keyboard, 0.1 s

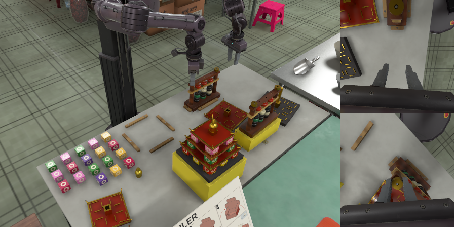R 103 826 1131, 0 100 0, 5 0 100, 24. L 318 824 1305, 0 100 0, -56 0 83, 38. Base. Camera 1812, 0 67 74, 100 0 0

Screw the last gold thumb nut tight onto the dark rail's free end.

R> z15
